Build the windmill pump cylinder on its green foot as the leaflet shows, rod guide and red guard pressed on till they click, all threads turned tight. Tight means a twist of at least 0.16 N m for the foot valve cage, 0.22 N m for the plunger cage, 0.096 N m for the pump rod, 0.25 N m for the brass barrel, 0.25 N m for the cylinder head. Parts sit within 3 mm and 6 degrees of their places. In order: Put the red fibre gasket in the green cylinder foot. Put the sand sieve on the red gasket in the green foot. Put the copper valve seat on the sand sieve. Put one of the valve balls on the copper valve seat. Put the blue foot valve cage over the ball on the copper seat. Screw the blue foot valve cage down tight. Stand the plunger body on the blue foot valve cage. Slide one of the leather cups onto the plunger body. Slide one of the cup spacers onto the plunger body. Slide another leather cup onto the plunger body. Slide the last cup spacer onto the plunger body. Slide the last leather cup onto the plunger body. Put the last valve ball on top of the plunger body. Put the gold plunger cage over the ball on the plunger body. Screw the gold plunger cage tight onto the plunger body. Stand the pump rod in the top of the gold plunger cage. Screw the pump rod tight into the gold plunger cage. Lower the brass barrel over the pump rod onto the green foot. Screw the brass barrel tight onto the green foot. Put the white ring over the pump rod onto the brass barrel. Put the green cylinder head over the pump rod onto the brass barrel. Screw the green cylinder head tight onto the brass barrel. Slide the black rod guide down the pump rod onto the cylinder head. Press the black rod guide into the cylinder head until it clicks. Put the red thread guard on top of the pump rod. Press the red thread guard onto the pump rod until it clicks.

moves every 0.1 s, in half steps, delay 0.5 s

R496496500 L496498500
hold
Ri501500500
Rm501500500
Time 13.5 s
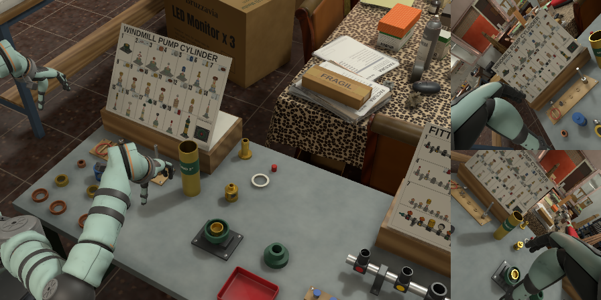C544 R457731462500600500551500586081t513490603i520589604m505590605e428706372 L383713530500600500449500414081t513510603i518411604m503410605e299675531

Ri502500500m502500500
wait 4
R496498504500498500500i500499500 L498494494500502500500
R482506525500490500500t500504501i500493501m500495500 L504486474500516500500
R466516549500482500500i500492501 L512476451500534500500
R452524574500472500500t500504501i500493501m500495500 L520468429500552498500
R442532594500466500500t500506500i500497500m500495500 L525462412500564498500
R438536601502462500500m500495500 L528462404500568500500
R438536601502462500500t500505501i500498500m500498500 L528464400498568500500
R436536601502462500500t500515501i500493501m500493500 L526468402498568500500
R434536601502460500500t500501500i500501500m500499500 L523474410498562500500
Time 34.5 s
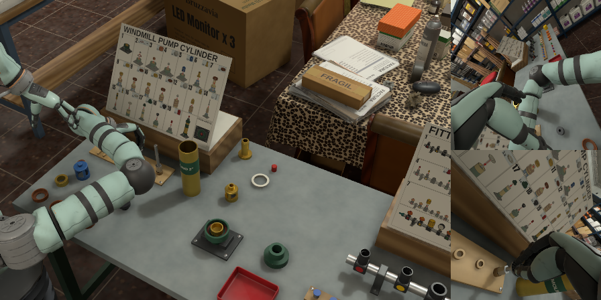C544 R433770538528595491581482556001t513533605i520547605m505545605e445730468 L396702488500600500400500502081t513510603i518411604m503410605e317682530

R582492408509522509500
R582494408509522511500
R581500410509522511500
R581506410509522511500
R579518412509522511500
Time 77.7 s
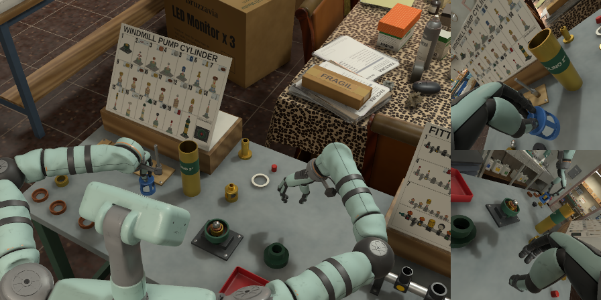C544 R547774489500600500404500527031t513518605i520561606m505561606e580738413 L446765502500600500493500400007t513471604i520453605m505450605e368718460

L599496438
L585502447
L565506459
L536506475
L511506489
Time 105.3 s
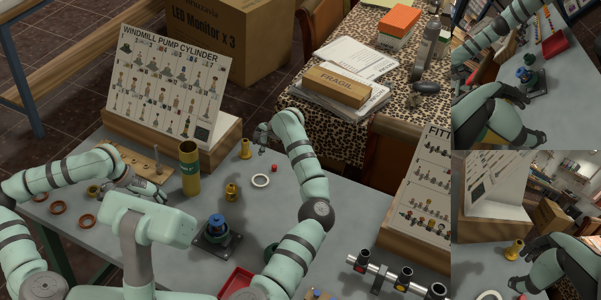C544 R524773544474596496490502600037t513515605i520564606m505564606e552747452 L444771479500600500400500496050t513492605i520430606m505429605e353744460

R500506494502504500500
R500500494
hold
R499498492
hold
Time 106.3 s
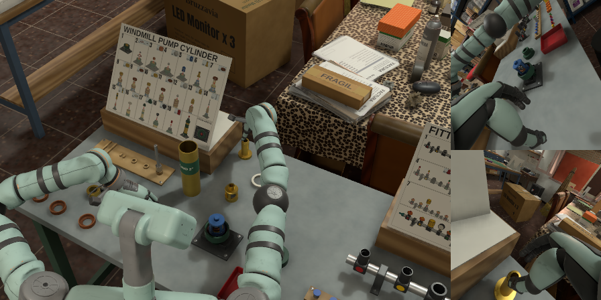C544 R516778563467594511531500595037t513515605i520564606m505564606e528747462 L440774479499600500400499493050t513492605i520430606m505429605e349745458

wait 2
R499520490
R499542488
R501544488
R501536488e512516497
R499526490
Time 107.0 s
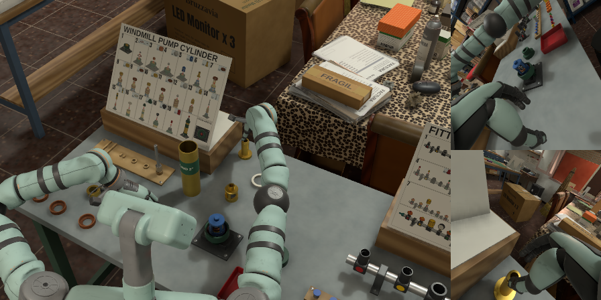C544 R516778563468594511532500595037t513515605i520564606m505564606e528747462 L440775479499600500400499493050t513492605i520430606m505429605e349745458

R499516490
R499508492
hold
hold
hold
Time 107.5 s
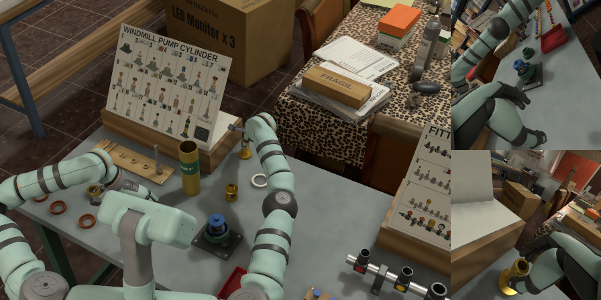C544 R516787562468594511531500595037t513515605i520564606m505564606e535752461 L441775479499600500400499493050t513492605i520430606m505429605e350745458

hold
hold
R501494490
hold
hold
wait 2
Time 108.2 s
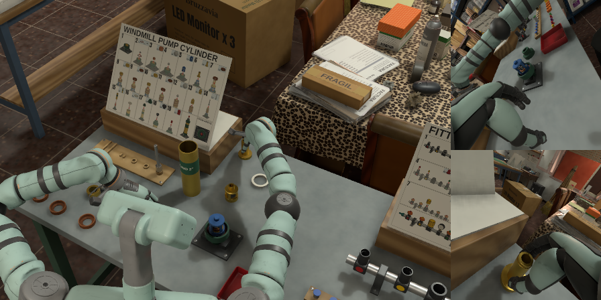C544 R516790561468594511532500595037t513515605i520564606m505564606e536753460 L441775479499600500400499493050t513492605i520430606m505429605e350745458

Rt500507500i500491500m500493500
Rt500512500i500487500m500488500
Rt500505499i499496499m500498499
Rt500506498i499496498m500498498
Rt501507498i499497498m500499498
Rt500503499i500498499m500499499
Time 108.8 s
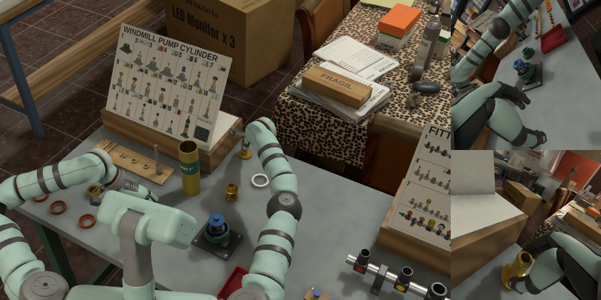C544 R516790561468594511531500595037t513515605i520564606m505564606e537753460 L440775479499600500400499493050t513492605i520430606m505429605e350745458

R500490494t500502500i500498500m500499500
R500480494t500503499i500497499
R499468490500498500500t500505499i499496499m500498500
R497456484500494500500
R491446463500486500500t501506499m500497499
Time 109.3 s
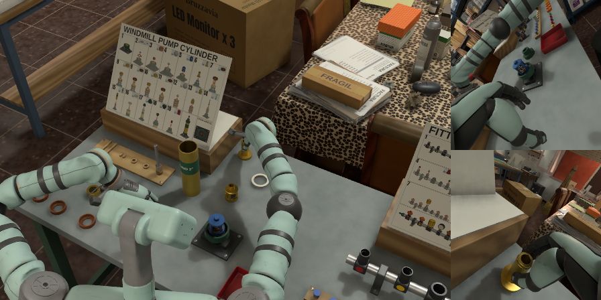C544 R516790561468594511531500595021t513523604i520556605m505557604e537753460 L440775479499600500400499493050t513492605i520430606m505429605e350745458

R483440430500478500500m500496499
R478438404500472500500t501505499i500497500
R475442390500470502500t501505499i500497500m500497500e576472454
R477458408498474502500t499499502i501499501m500498502
R488482453t499494502i501502501m500502501
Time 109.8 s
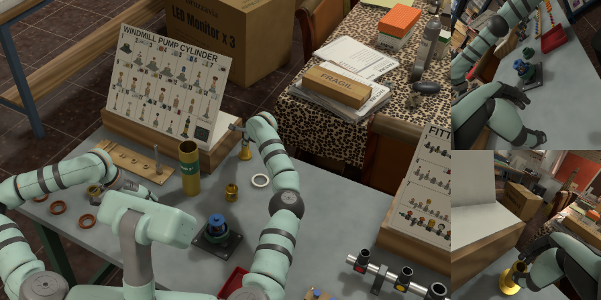C544 R515783559467594510528500596018t513525603i520554605m505557605e538750459 L440775479499600500400499493050t513492605i520430606m505429605e350745458

Rt500499500i500499500m500499500
Rt500499500i500501500m500499500
Rt500504499i500498499m500497499
R500494496500498500500t500507498i499497499m500496499
Rt501510498i499495499m500496499
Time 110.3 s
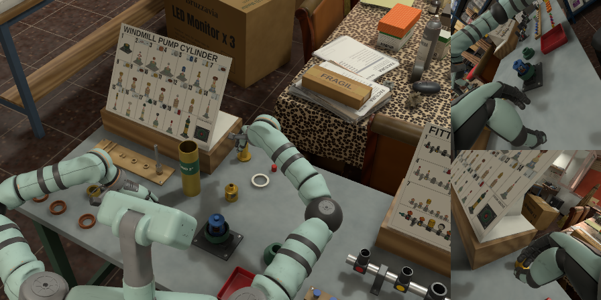C544 R510769535466594503506499600009t513530604i520551605m505552605e559743447 L441774479499600500400499493050t513492605i520430606m505429605e349745458

Rt501507498m500497499
Rt500492502i501504501m500504501
R500492500t499484502i501511501m500511501
R500482500500502500500t499479502i501516501m500516501
R503476512500504500500t499484501i500514501m500513501
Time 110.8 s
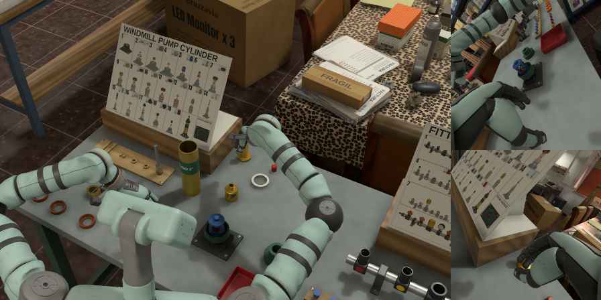C544 R509769535466594502505500600007t513531603i520550604m505550604e559743447 L441775479499600500400499493050t513492605i520430606m505429605e350745458

R508476529500506500500
R514484555500510500500
R520496582502514500500
R519518586502516500500
R518542574502516498500
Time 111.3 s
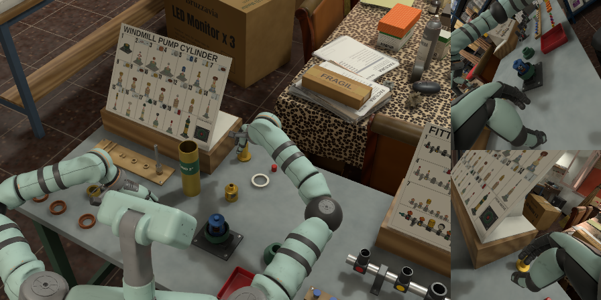C544 R510767536466594502506500600028t513520604i520560605m505560605e559742447 L441775479499600500400499493050t513492605i520430606m505429605e350745458

R512550545502514498500
R505548516502510498500
R504532502
R502512496
R500500494502502498500
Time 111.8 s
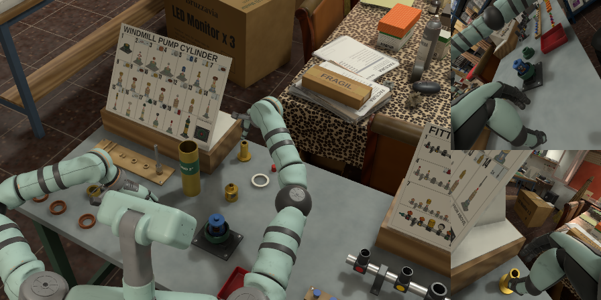C544 R514767553465594504515501599040t512513604i520566606m506565605e541742457 L441775479499600500400499493050t513492605i520430606m505429605e350745458

hold
hold
hold
R501498492
R499502490t501501500i500498500m500499500
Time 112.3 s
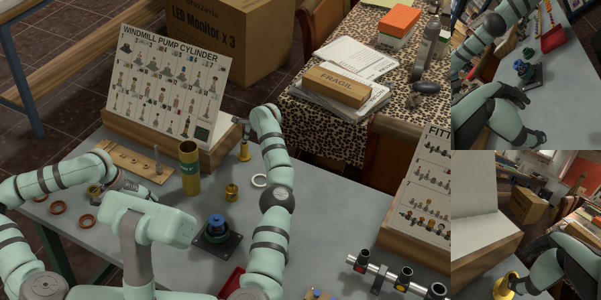C544 R516777561466594507522500598040t512513604i520566606m506565605e532747461 L441775479499600500400499493050t513492605i520430606m505429605e350745458

R497514486
R497526484
R499534488t500501500
R499534492
R498528494
R500522494
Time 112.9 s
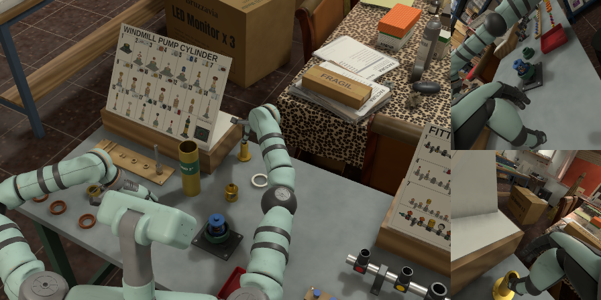C544 R516778560467594508522500597040t512513604i520566606m506565605e534747460 L440775479499600500400499493050t513492605i520430606m505429605e350745458

R500516494
R500508496
R500502496
hold
hold
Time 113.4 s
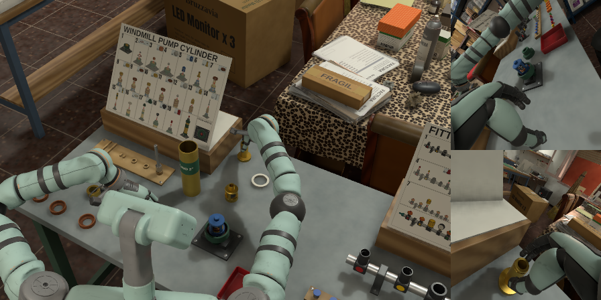C544 R515786559467594508522500597037t513514604i520564606m505564605e539752459 L441775479499600500400499493050t513492605i520430606m505429605e350745458

R498496494t500504500i500494500m500496500
Rt500509500i500489500m500490500
Rt500512500i500488500m500488500
Rt500510500m500494500
Rt500499500i500496499
Rt500505498i499494498m500497498
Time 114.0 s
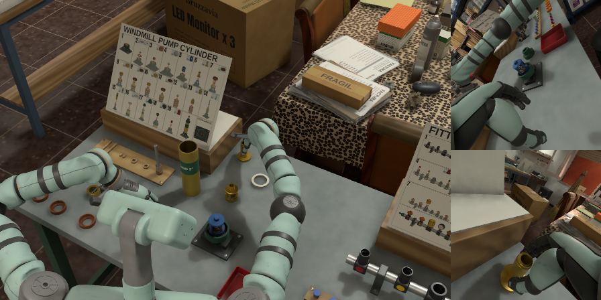C544 R515790559467594508522500597037t513515604i520564606m505564605e539754459 L441775479499600500400499493050t513492605i520430606m505429605e350745458

Rt501511496i499492497m500494497
Rt501513497
R500492494t501511497i499494498m500496498
R500484494m499496499
R498470494500498502500
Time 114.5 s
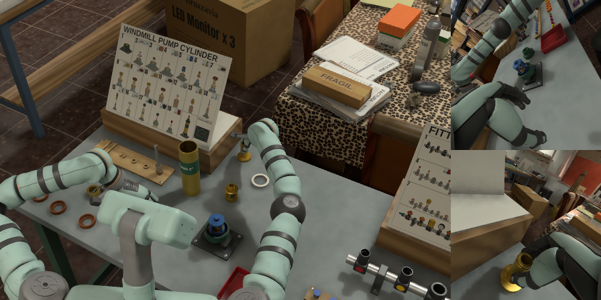C544 R515790559467594508522500597021t513522605i520555607m506556606e539754459 L441775479499600500400499493050t513492605i520430606m505429605e350745458

R497458486500494502500t502513497i499493498e496480500
R494448471502490500500t502514496i499492498m500494498
R488438443502482500500
R481434414500474500500i498491497
R476438396498470500500
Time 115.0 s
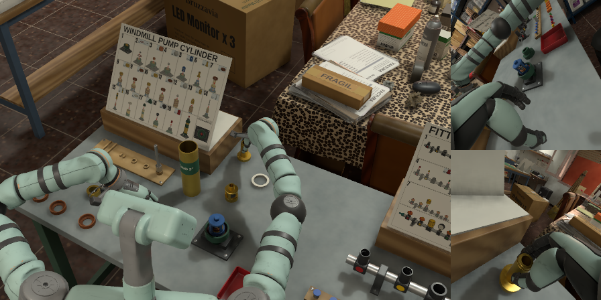C544 R515789559467594507522500598019t512522604i520553606m505555605e539753459 L441775479499600500400499493050t513492605i520430606m505429605e350745458

R473444389498468500500
R471450385498466502500e556478452
R471454383498466502500
R471456383498468500500
R469460383496468500500
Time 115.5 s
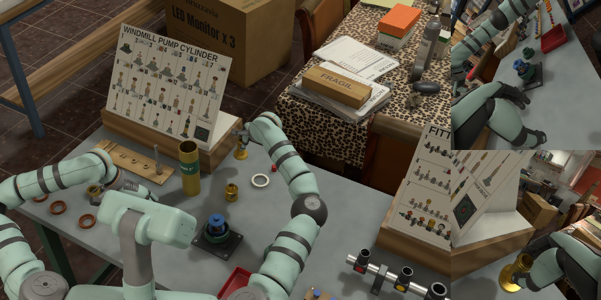C544 R512774544466594503506499600019t512523604i521553606m505554605e551747453 L441775479499600500400499493050t513492605i520430606m505429605e349745458

R469464383496466502500
R469468381498466502500
R469472379498466502500
R471476385498468500500t503514496
R476486404498474500500
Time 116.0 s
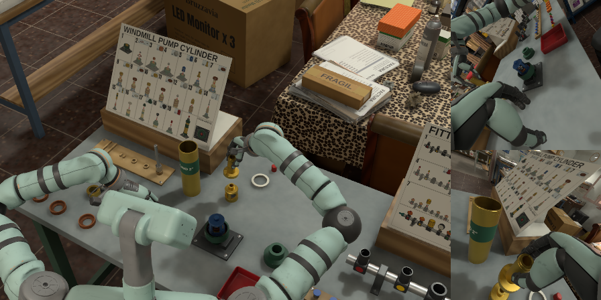C544 R504763513467594493476499597019t512522604i520553606m505554605e568741438 L441775479499600500400499493050t513492605i520430606m505429605e349745458

R480496426496480502500
R487502459496488502500
R495506486498494500500
R498512496
R498516498
